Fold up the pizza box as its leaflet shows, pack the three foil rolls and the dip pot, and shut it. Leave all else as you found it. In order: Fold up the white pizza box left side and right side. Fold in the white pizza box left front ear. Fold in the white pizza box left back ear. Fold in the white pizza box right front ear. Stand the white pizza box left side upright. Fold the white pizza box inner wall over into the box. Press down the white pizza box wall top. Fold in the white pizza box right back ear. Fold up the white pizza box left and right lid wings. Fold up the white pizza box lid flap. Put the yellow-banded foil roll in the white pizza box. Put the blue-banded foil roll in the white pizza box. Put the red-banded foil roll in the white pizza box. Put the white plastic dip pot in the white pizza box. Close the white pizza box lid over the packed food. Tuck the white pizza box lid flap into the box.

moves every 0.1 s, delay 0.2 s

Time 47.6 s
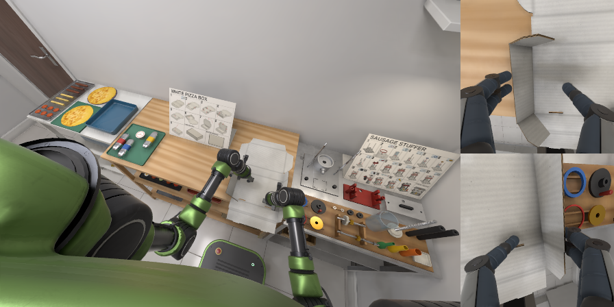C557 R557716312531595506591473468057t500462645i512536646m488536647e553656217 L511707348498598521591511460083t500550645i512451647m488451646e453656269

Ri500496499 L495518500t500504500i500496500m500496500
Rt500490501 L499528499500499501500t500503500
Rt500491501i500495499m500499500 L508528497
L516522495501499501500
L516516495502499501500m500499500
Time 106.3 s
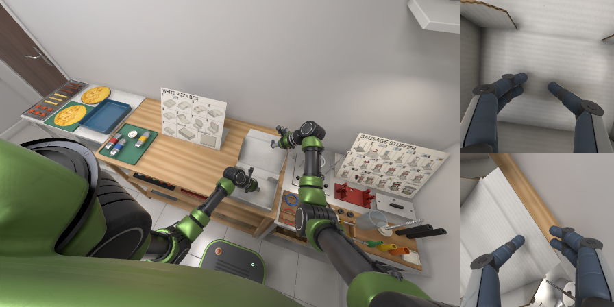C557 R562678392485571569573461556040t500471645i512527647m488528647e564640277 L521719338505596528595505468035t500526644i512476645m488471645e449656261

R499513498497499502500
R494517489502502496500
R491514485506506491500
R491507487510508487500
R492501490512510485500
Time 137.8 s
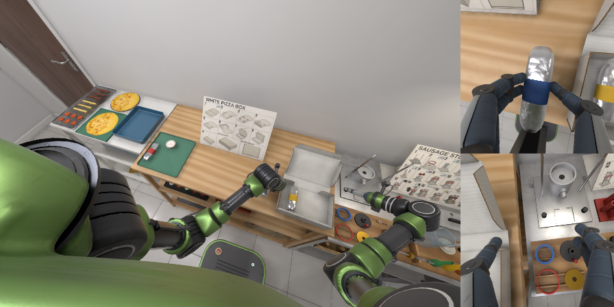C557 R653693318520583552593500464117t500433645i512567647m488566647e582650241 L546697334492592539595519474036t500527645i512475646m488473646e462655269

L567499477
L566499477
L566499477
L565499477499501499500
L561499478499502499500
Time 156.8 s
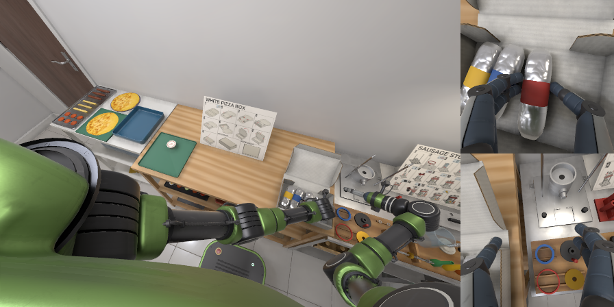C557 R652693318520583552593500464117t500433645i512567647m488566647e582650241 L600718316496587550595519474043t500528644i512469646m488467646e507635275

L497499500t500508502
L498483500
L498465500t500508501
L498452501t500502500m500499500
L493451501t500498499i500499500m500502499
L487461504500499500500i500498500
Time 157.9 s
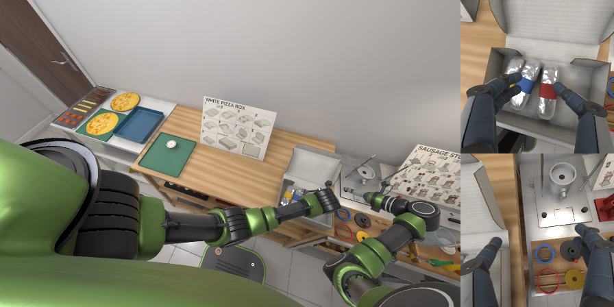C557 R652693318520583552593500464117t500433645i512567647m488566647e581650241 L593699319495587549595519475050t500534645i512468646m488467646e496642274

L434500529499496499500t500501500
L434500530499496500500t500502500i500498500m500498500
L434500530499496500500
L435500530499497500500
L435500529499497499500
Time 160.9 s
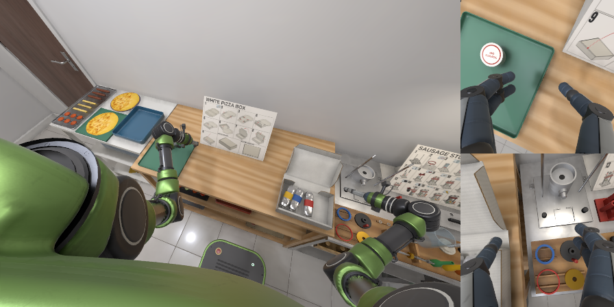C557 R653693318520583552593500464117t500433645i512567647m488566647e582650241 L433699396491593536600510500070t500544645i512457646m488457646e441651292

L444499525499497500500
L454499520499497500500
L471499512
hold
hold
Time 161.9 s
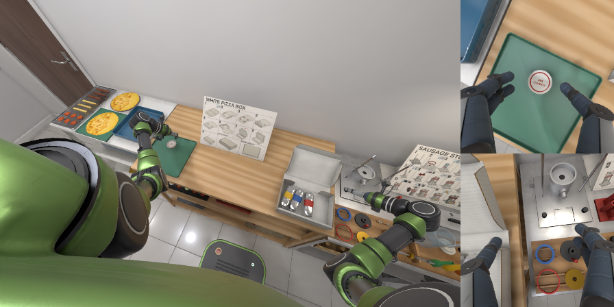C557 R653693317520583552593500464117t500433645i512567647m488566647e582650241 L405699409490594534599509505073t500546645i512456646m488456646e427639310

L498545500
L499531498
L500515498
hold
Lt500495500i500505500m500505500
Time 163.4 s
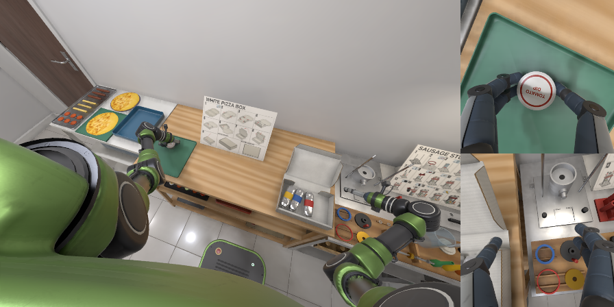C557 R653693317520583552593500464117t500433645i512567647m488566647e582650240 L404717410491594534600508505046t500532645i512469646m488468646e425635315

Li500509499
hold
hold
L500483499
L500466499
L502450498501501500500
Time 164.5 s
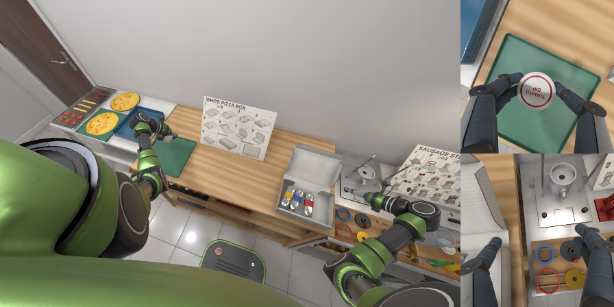C557 R653693317520583552593500464117t500433645i512567647m488566647e582650241 L406698409491593534600508503045t500531645i512471646m488468646e427639310

L556496469500517500500
L560498466500518500500
L561499465500518500500
L562500465500518499500
L562501465499519499500
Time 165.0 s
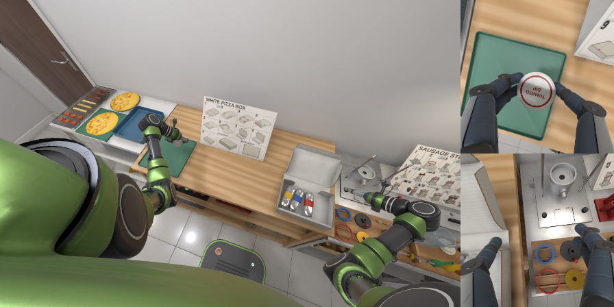C557 R653693317520583552593500464117t500433645i512567647m488566647e582650240 L426695398498593536598509482045t500531645i512471646m488468646e435646300

L562501466499519499500
L561500466500519500500
L561500465500519500500
L562500465500519500500
L562501465500519499500
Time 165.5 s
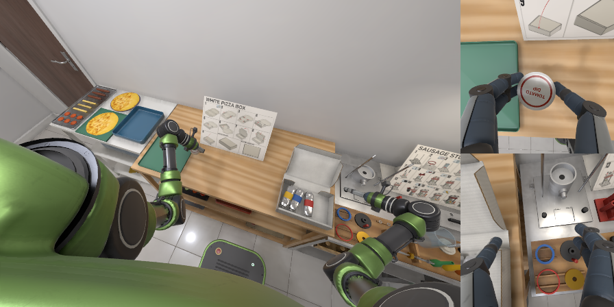C557 R653693317520583552593500464117t500433645i512567647m488566647e582650241 L453695383508594535590509456045t500531645i512471646m488468646e444652288

L562501466500518499500
L561501466499518499500
L561500466499519499500
L561500465500519499500
L561500465500519499500
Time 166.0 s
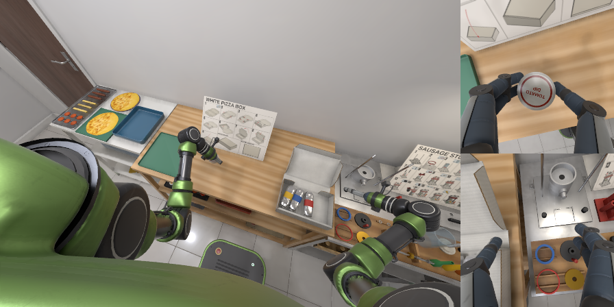C557 R653693318520583552593500464117t500433645i512567647m488566647e582650241 L479696369516594531575509434045t500531645i512471646m488468646e449655279

L561500466500519500500
L561500466500519500500
L561500466500518500500
L561501466499518499500
L561500466499519499500
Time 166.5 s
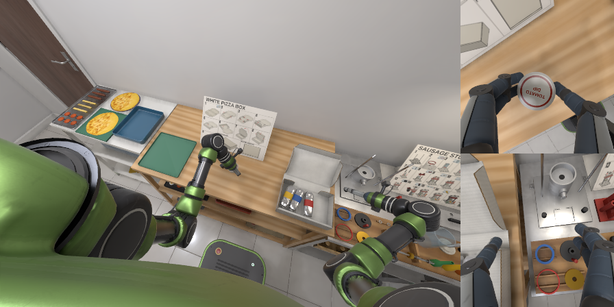C557 R653693318520583552593500464117t500433645i512567647m488566647e582650241 L505696355524594526554509416045t500531645i512471646m488468646e453655275

L561500466499519499500
L561500466500519499500
L562500466500519499500
L562500466500519499500
L562500466500519499500
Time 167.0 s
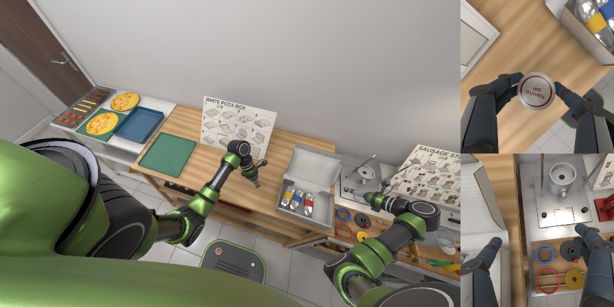C557 R653693318520583552593500464117t500433645i512567647m488566647e582650241 L531696340530594518530509405045t500531645i512471646m488468646e459654277

L559500467500518499500
L550500472500515500500
L537499478499511500500
L522499487499507499500
hold
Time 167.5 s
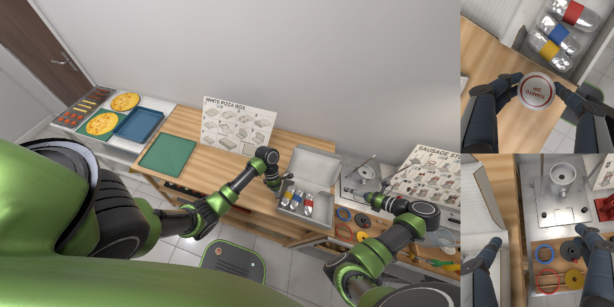C557 R653693318520583552593500464117t500433645i512567647m488566647e582650241 L556697327533594510505509401045t500531645i512471646m488468646e471651281

hold
L499499499
hold
hold
hold
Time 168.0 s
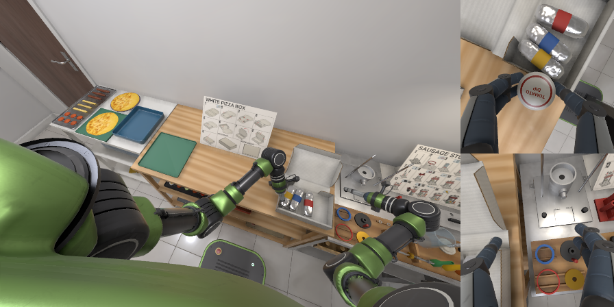C557 R653693318520583552593500464117t500433645i512567647m488566647e582650241 L560697325534594508501508400045t500531645i512471646m488468646e474650283

hold
L497499500
hold
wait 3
B500497500
B500490500
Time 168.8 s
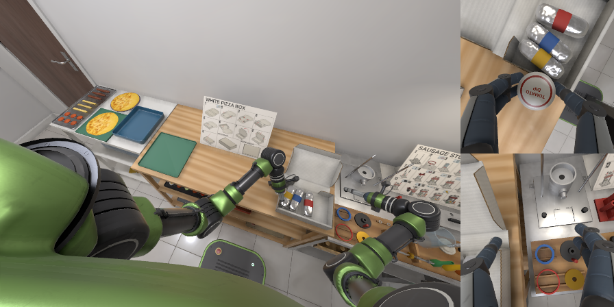C557 R653693318520583552593500464117t500433645i512567647m488566647e582650241 L559697325535594508501508400045t500531645i512471646m488468646e474650282

B500478500
B500467499
L504499498501500501500 B500458499
B500451499
B500446499
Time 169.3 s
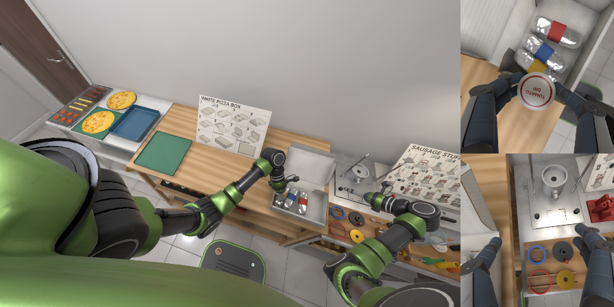C557 R654693317520583552593500463117t500433645i512567647m488566647e582650241 L561697325535593507501508400045t500531645i512471646m488468646e474650282

B500444499
Lt500490499i500508498 B500446499
B500450499
B500455499
B500463499
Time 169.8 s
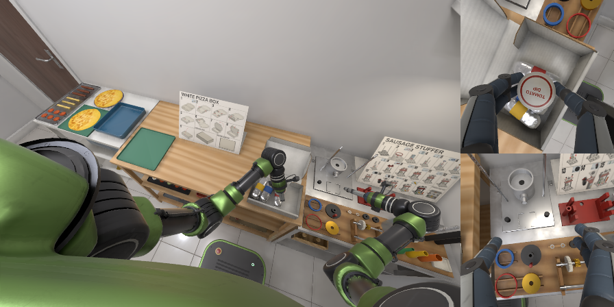C557 R652693318520583552593501464117t500433645i512567647m488566647e578650242 L559697325534594508501509400045t500532645i512471646m488469646e471650284

B500473500
B500484500
L496499500
Lt500490498i500506499m500510498
hold
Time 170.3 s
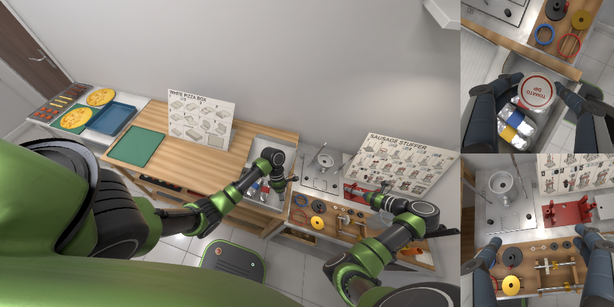C557 R651694318520583552593501464117t500433645i512567647m488566647e579651242 L558697326534594508501509400045t500532646i512471646m488469646e472650283

hold
hold
hold
hold
hold
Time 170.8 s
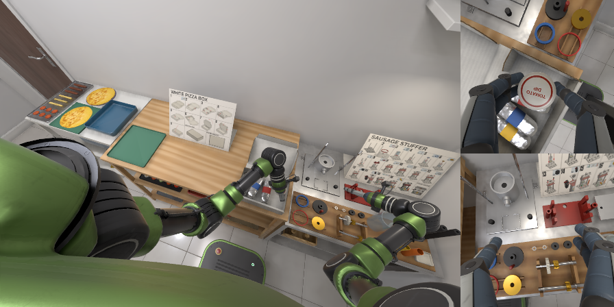C557 R653693317520583552593500464117t500433645i512567647m488566647e582650241 L560697325534594508501508400045t500532646i512471646m488469646e475650282

hold
hold
hold
hold
hold
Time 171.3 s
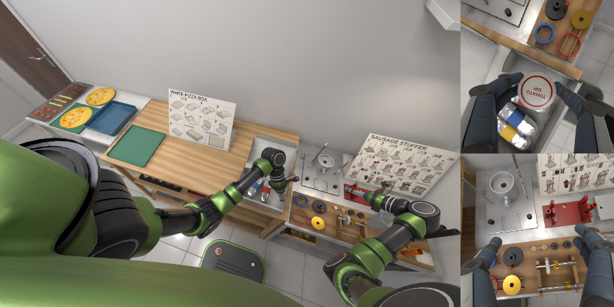C557 R653693318520583552593500464117t500433645i512567647m488566647e582650241 L560697325534594508501508400045t500532646i512471646m488469646e474650282

L499517501500499500500
L499534502
L498545502
L499544501
L499538500
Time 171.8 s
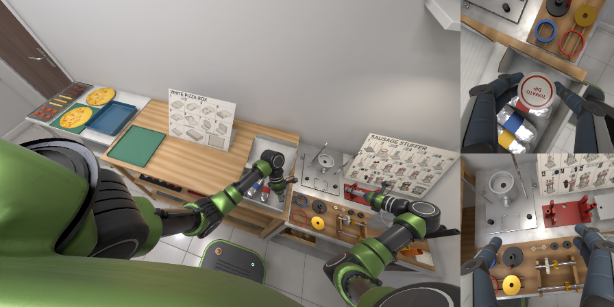C557 R653693318520583552593500464117t500433645i512567647m488566647e582650241 L560703326534594508501508400045t500532646i512471646m488469646e474650283

L499530499t500493499i500505499m500507499
L498518499t500498500i500502500m500503500
L498508499t500501500i500499500m500499500
Lt500502500i500498500m500498500
Lt500503500i500496500m500497500
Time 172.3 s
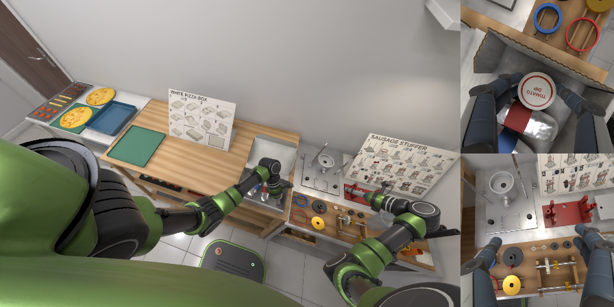C557 R653693318520583552593500464117t500433645i512567647m488566647e582650241 L560717326534594508501508400046t500533646i512471646m488468647e475650283

Lt500504500i500496500m500496500
Lt500506500i500493500m500494500
Li500494500
Lt500503500m500497500
hold
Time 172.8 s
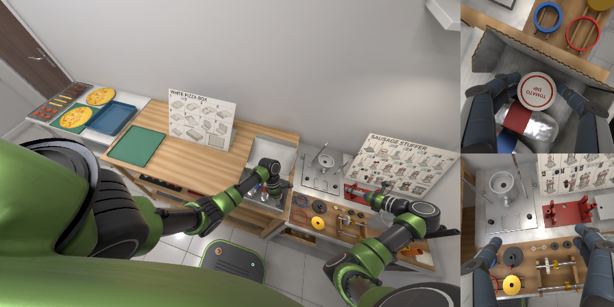C557 R653693318520583552593500464117t500433645i512567647m488566647e582650241 L560717326534594508502508400058t500539646i512465646m488463647e475650283

hold
Li500499500
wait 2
R498477500 L499481500
R497457500 L499463499
R494449503 L497448498500498499500
R489457507 L495447497500496499500t500502500i500497500m500497500
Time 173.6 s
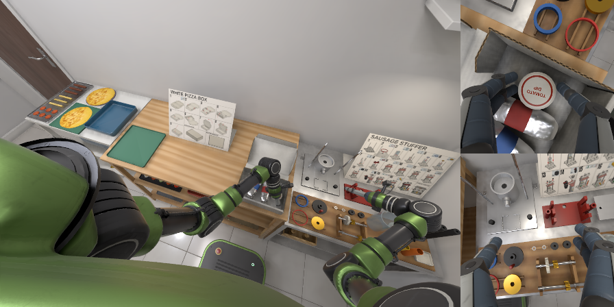C557 R652690318520583552593500463117t500433645i512567647m488566647e582650241 L560715326534594508502508400062t500540646i512461646m488461647e475650283

R481470515499499500500 L490461494501490497500
R474480522 L486479490501485495500t500504500i500496500m500496500
R464488531498499500500 L482493487502480494500
R455493538498499500500 L479500485502478493500t500504500i500496500m500496500
R450495543498499500500 L479502484502477493500
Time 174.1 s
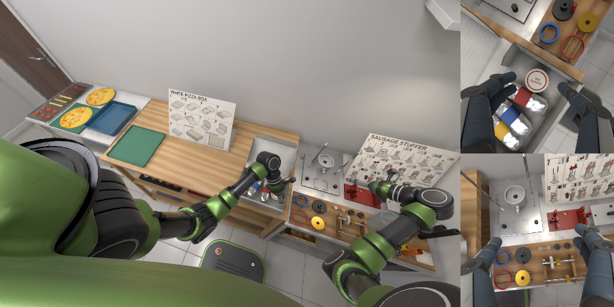C557 R646676323520584551593500464117t500433645i512567647m488566647e581650243 L557698324536592514514509401067t500543646i512458646m488458647e469652279

R448497544498499500500 L478503484502477492500t500504500i500496500m500496500
R448497545498499500500 L479503484502477492500
R448497545498499500500 L479504484502477492500t500504500i500496500m500496500
R448497545498498500500 L479504484502476492500
R447497545498498500500 L479503485502476492500t500504500i500496500m500496500
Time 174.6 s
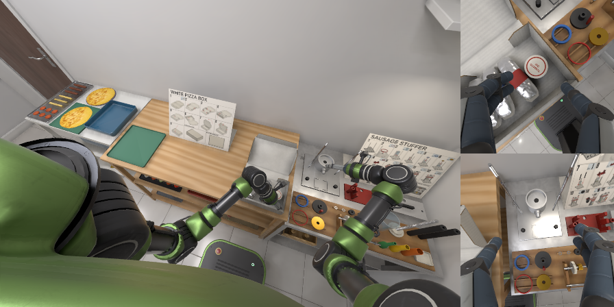C557 R627674341519586548594498465117t500433645i512567647m488566647e576651248 L549699318538588529547509412077t500548646i512454646m488454647e454656265

R447497545498498500500 L479503485503476492500
R448497545 L480503484503477492500t500504500i500496500m500496500
R448497544498499500500 L480503484502477493500
R448497544498499500500 L480504484502477493500t500504500i500496500m500495500
R448496545498499500500 L480504485502476493500
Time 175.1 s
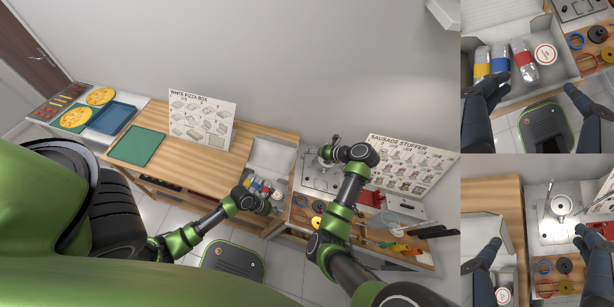C557 R605673361519587545594497467117t500433645i512567647m488566647e572649256 L540701312535583544575504433086t500553646i512449647m488449647e437655253

R448496545498499500500 L480504485503476492500t500504500i500496500m500496500
R448497544498499500500 L481505485503477492500
R448497544498498500500 L483508487504480492500
R449497544498498500500 L489521492506486492500
R452498543 L496533499509492493500i500499500
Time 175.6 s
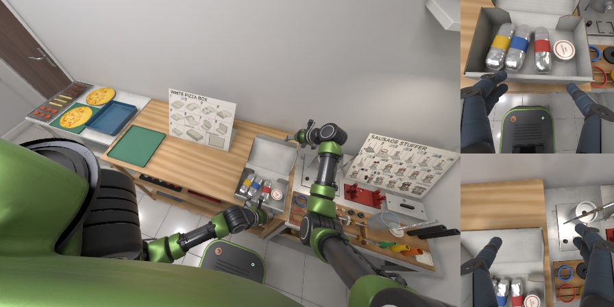C557 R584673380518589542595496468117t500433645i512567647m488566647e567644269 L532703307525578557593498463096t500557646i512444647m488444647e423652250

R462503537498499500500 L501532504
R475511531 L503521507
R489526528498500501500 L503510506502500499500
R499540526498500501500
R502553518498500501500
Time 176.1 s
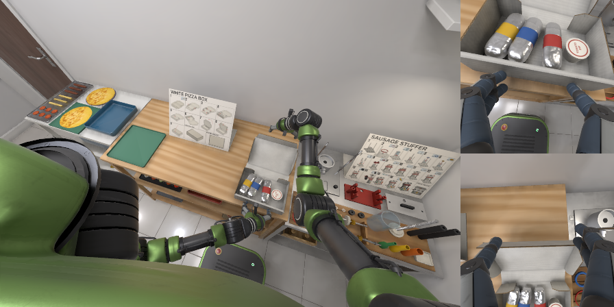C557 R568675396518590539595494470117t500433645i512567647m488566647e563635283 L531713308524571566596493472097t500558646i512444647m488444647e420652252

R501556507498499501500
R496536487496500502500 Lt500500499
R490509469493500503500
R485487456490500505500
R483480451487500506500
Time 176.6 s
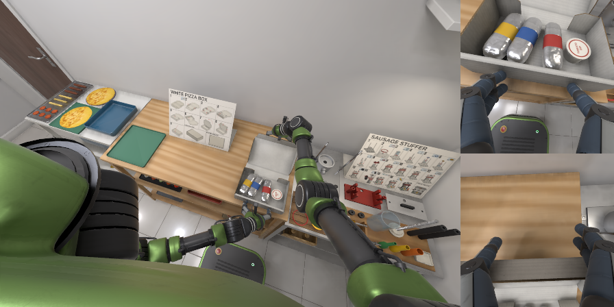C557 R568693401516592536595495470117t500433645i512567647m488566647e563628291 L531714308525570566596493471097t500558646i512444647m488444647e421652252

R482482449484500506500
R482489449483500506500
R483500452483501506500
R485510457484502504500
R488518469485505498500 Lt500500501
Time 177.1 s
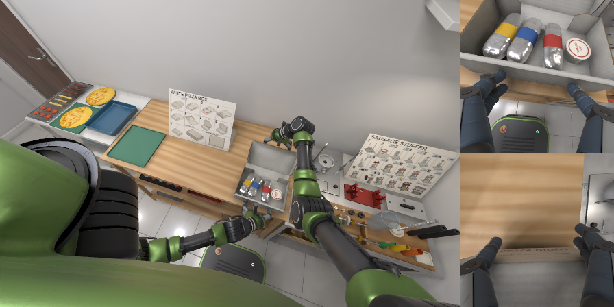C557 R560687381508598516596497471117t500433645i512567647m488567646e561637282 L531714309525570566596493471097t500558645i512443647m488444647e421652252

R490523481486508492500
R492525490487510487500
R493526495488511485500
R493527495489511483500
R492528493489510483500
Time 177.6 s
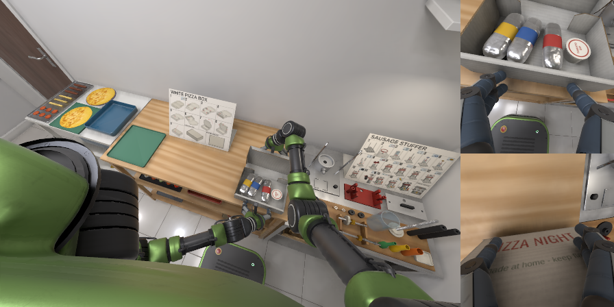C557 R555696370516599494592483464117t500433645i512567647m488567646e558639280 L531714309525570566596493471097t500558646i512443647m488444647e421652252

R491527490490506484500
R490525486492501486500m500499501 Lt500500499
R490516480497494493500
R492506475501489501500
R492500470504493506500
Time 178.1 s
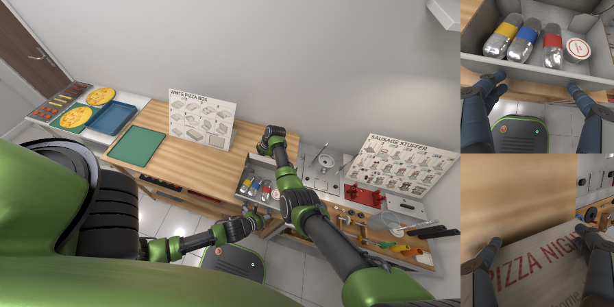C557 R553707366536591478582458461118t500433645i512567647m488568646e551633287 L531714308525570566596493471097t500558645i512443647m488444647e421652252

R492499466503500507500m500497501
R492500469501508504500m500497501
R492499476499515501500
R492499483498519498500m500498500 Lt500500501
R493499487498522498500
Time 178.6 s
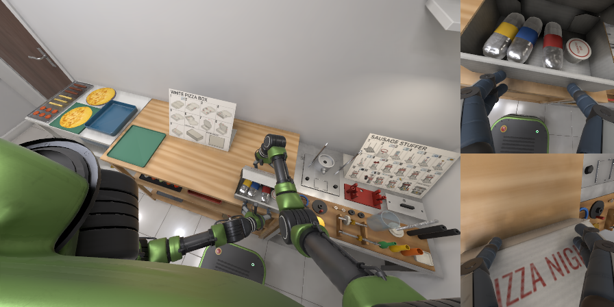C557 R549707356531593482584464460117t500432645i512567647m488566647e551643274 L531714309525571566596493472097t500558645i512443647m488444647e421652252

R493500489500523500500
R493501489502522501500
R495501491502518502500
R496501493502512502500 Lt500499500
R498500496501507501500t500499500
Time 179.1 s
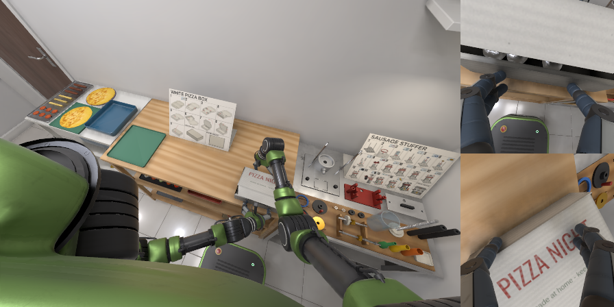C557 R546707351525593472568463437117t500433646i512567647m488566647e550645270 L531714308525571566596493471097t500558646i512443647m488444647e421652252

hold
hold
Rm500499500
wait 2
Rt500501500 L497492491493500503500
L493484483486500506500
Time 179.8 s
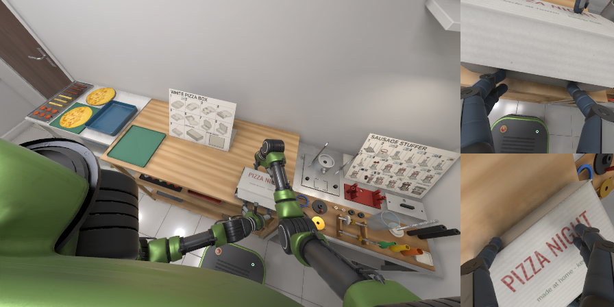C557 R545707350522593471562464431118t500432645i512567647m488566647e550646268 L531714308525570566596493471097t500558646i512443646m488444647e421652252

L492479479482500507500t500501500
L493478481482500507500
L497478490481500507500
L501479498481500508500
L503485504483501507500
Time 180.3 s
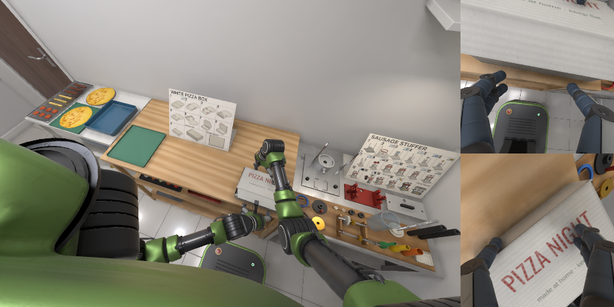C557 R545707350522593471563464431117t500432645i512567647m488567646e550646268 L529708303520582553596495473097t500558646i512443647m488444647e420651251

L504492507487501505500
Rm500498501 L505500511489500504500
L505505514490500504500
L506506516492500503500
L507505518495500502500
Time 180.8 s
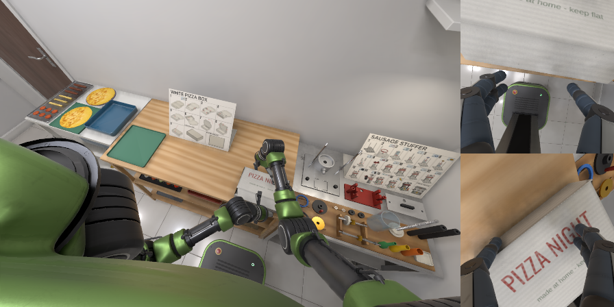C557 R545707350522593471562464431118t500432645i512567647m488567646e550646268 L529704304512594533596497473098t500558646i512443647m488444647e429654250

L508502519
R500501497501500501500 L507500519
R500503496502502502500 L506499514
R500505494504504503500m500497501 L503499507
R500506493506505504500m500496501 L501498502t500499500
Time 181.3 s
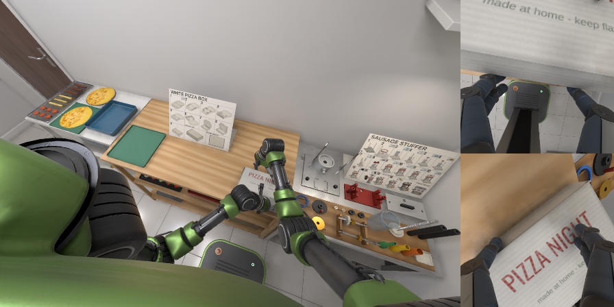C557 R545706350522593471563463431118t500432645i512567647m488567646e550646268 L532706310509596526596498473098t500558646i512443647m488444647e438656253

R499508491507505505500 L500498499
R499508492508506506500m500494502 L499497495503500499500
R500507493509506506500m500493502 L498496492505500498500
R500506494509505506500 L497496490506500498500
R500506495508504505500m500493502 L497496491506499498500t500500499
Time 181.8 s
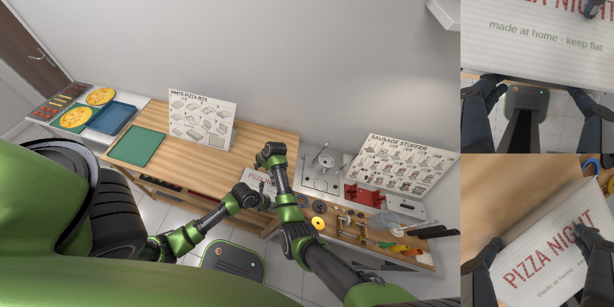C557 R545708349517595475561470427118t500432645i512567647m488569646e551648263 L532706312509596526596498473097t500557646i512443647m488444647e439656254

R499504497506503503500 L497498493t500501500
Ri500499500m500495502 L499498496502500499500
R500501498 L499499498
R500501498
hold
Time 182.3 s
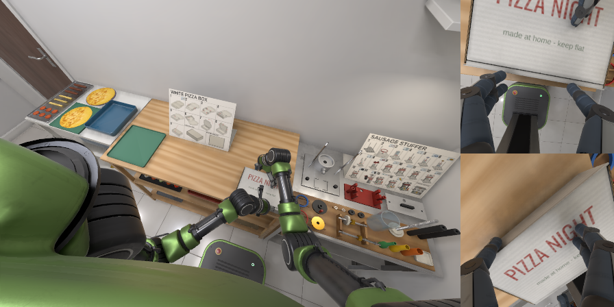C557 R544709348510598483559480422117t500432645i512567647m488565647e552651257 L531704310511594532596498473097t500558645i512443647m488444647e434655252

Rm500497501
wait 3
Rm500498500
Ri500498500 L501500499
hold
Rm500499500
hold
hold
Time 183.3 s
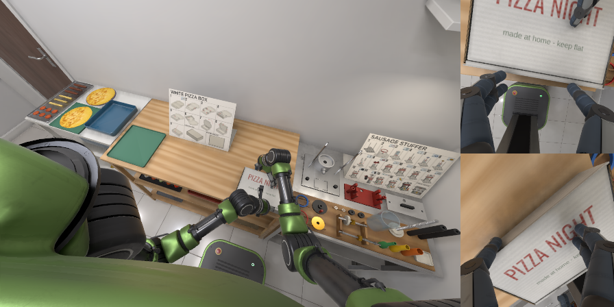C557 R544710348510598483559481421116t500432645i512567646m488565647e552651257 L531705309512594532596498473098t500558646i512443647m488444647e434655252

R501494502 L500493499502500500500
R502486504m500499501 L502487502503501500500
R505476505501500500500i500499501m500500501 L507486516504504502500
R509469501502499500500i500501500m500501500 L512489530503507504500
R523468490505495500500 L511498530502506504500
R537470478508491499500m500501499 L508507520501504503500
